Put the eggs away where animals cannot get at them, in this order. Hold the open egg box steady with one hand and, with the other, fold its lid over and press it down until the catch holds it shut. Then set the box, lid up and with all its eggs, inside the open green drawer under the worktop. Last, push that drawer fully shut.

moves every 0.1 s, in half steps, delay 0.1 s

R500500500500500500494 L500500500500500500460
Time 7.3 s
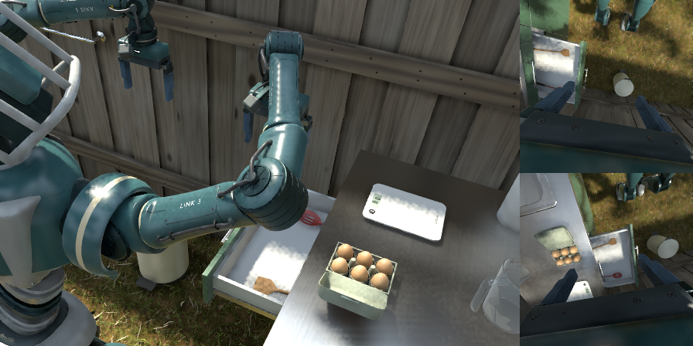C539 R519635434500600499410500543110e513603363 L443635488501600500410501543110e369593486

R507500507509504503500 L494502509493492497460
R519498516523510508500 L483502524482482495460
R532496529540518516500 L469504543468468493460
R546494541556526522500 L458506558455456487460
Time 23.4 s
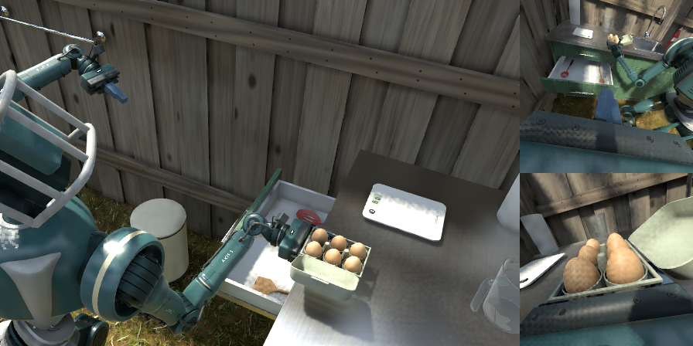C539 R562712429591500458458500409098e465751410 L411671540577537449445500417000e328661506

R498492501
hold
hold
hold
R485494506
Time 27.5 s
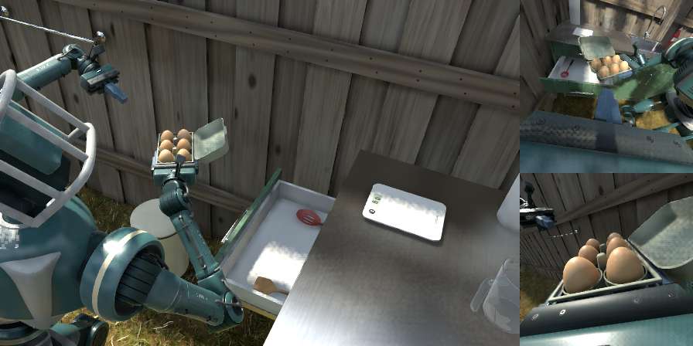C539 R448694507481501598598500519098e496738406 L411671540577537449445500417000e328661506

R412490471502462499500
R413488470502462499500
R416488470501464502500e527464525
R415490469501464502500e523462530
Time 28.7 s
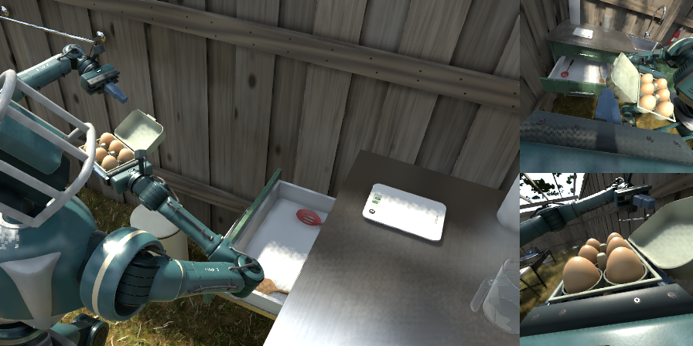C539 R408691493430501571571500570098e505722418 L411671540577537449445500417000e328661506

hold
hold
L507512500495500493500
L513526501491500487500
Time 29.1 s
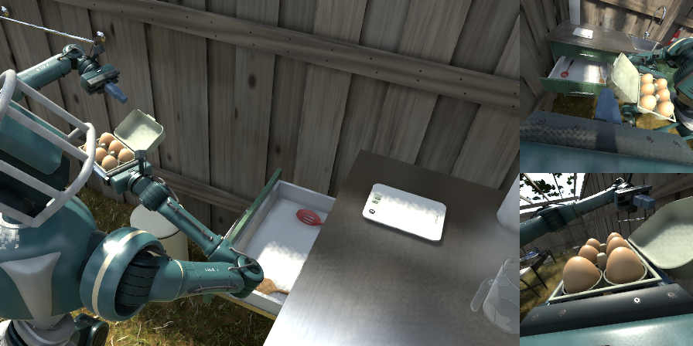C539 R408690494430500571571500570097e505722418 L411671540578537449445500417000e328662506

L519542504486500480500
L527550503482500474500
R500498500501500502500 L529554504480500470500
L530552501481500472500
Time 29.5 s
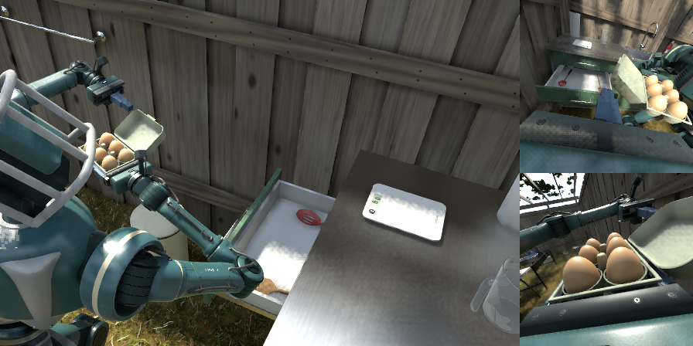C539 R408690494430500571571500570097e505722418 L416681540582517445445500417000e330674508

L534540486485500479500
L540526467491500487500
R501498497 L546512451495500493500
L546504444e490498500
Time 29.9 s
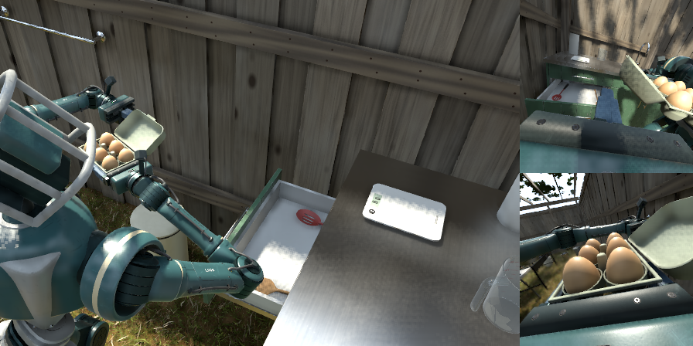C539 R408690494430500571571500570097e505722418 L424688536583501444444499417000e331682508

L532484451501500502500
L512462460505500507500
L491442470508500512500
L479432476510500515500
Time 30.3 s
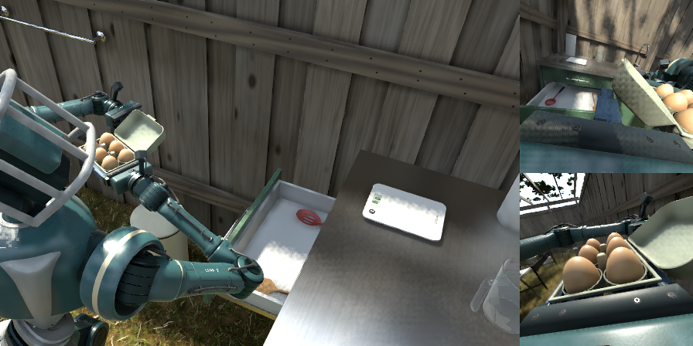C539 R408690493430500571571500570097e505722418 L430683526583504444444499417000e327676507

L469432473511500516500
L464436466511500516500e462444480
L463438460511502516500
L462444456513504518500
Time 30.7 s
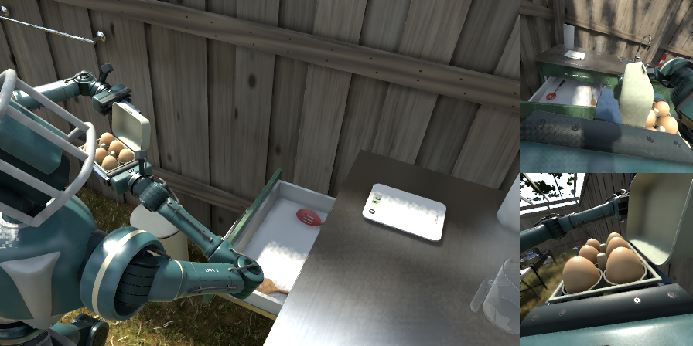C539 R408691493430500571571500570097e505723418 L423669519582518445445500417000e318664503

L456460450513510518500
L452478445514514520500
L461496444518512522500
L474508445520512525500e486466480
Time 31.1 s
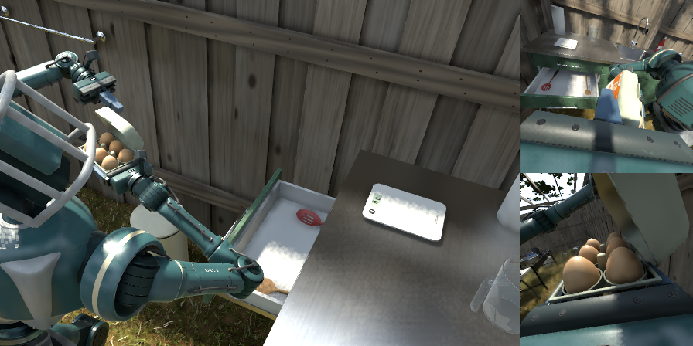C539 R408690493430500571571500570097e505722418 L414662508574536443439500421000e312658498

L486518441521512527500
L496526435524510527500
L502534433520510522500
L502536436514510517500
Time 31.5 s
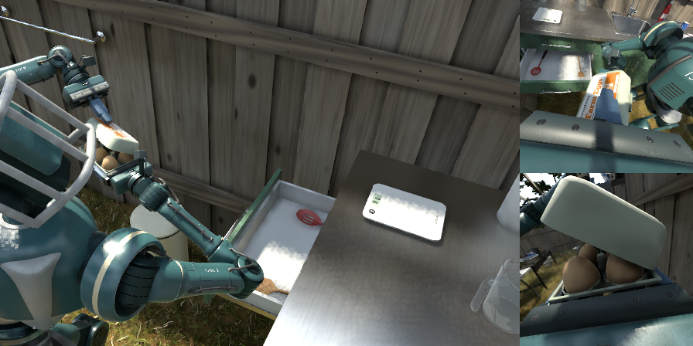C539 R408690493430500571571500570097e505723418 L411666495561558446433500426000e311651495

L500534451508508509500
L496528466502506503500
L492524478500504500500
L491522487500504500500
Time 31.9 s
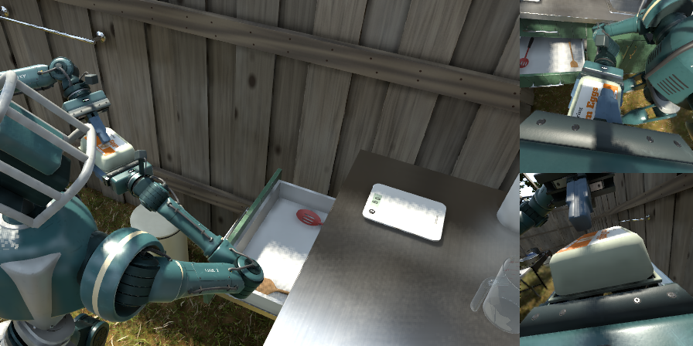C539 R408690493430500571571500570097e505723418 L411673485554564446429499429000e310652495

L492516491e492500496
L495510493
hold
hold
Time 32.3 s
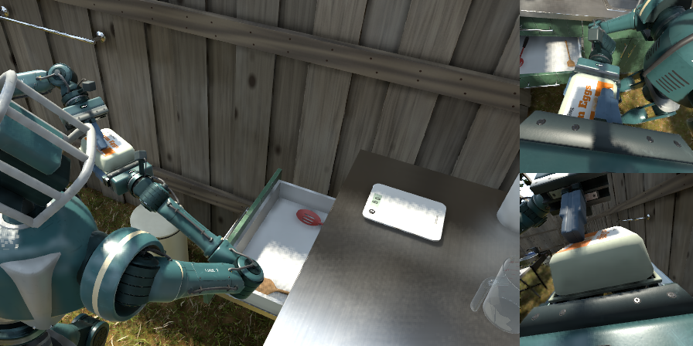C539 R408691493430500571571500570097e505723418 L410675483553564445428500430000e309652494

hold
L500508500
L500510500
hold
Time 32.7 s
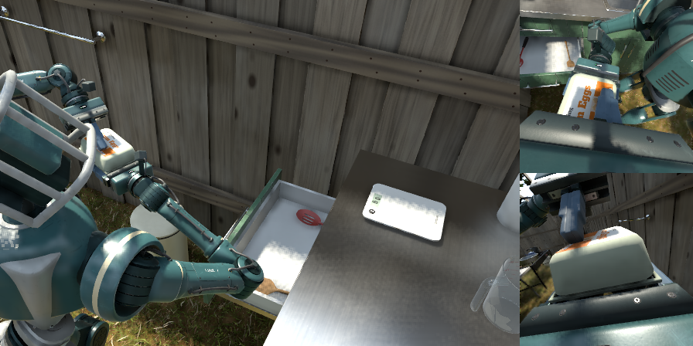C539 R408691493430500571571500570097e505723418 L410675483554564445428500430000e309652494

L500512500
hold
hold
hold
L498500504
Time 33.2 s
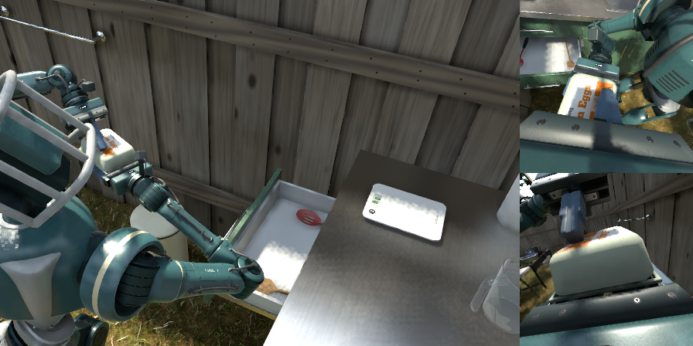C539 R408691493430500571571499570097e505723418 L410676483554564445428500430000e309652494

L495486506
L490468510
L487454514
L489456512
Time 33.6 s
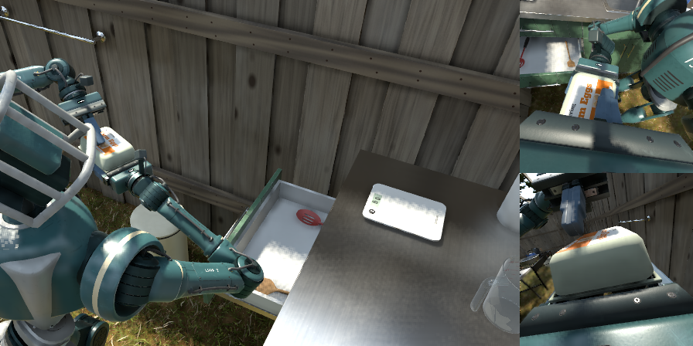C539 R408690493430499571571500570097e505722418 L408670486553564445428500430000e309651494

L491466508
L495480506
L498490504
hold
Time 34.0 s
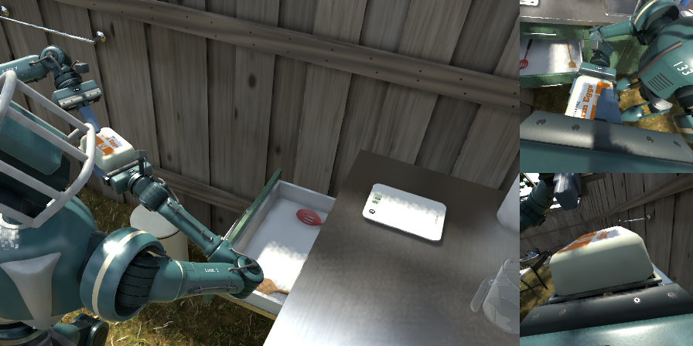C539 R408690493430500571571500570097e505723418 L406665487553564445428500430000e309650493

hold
hold
R519500506500508500500 L488496511
R540502516500518500500 L474490525
R563504524501528502500 L461484542e485502493
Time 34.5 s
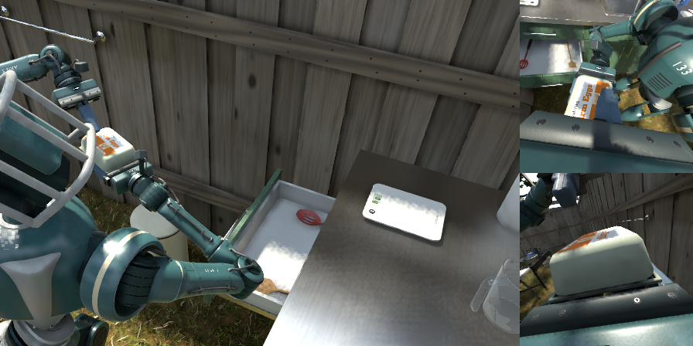C539 R411691494433500574574500567097e505724416 L405664489553564445428500430000e308651493

R580506532501534502500 L450480551e485502493
R592506534500538500500 L447478556e489504495
R592506534502540499500 L447480556e493506497
R590506532503540501500 L456484545e497504499
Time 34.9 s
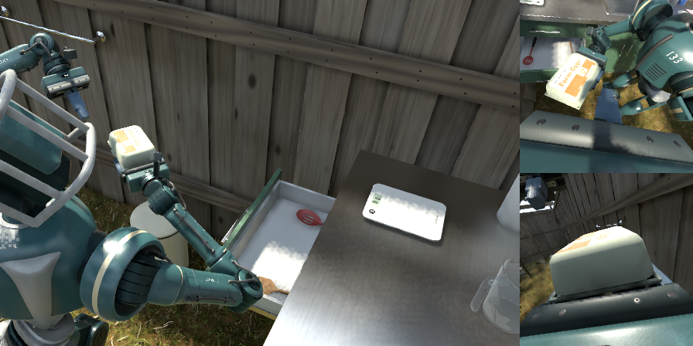C539 R429692501455500589589500545096e504729409 L394659500553564445428500430000e306651492

R591506530501538502500 L467486533
R593506526500538500500e486522483 L480492521
R594506520500540500500e484522487 L491496511
R593506511500540500500e484520484
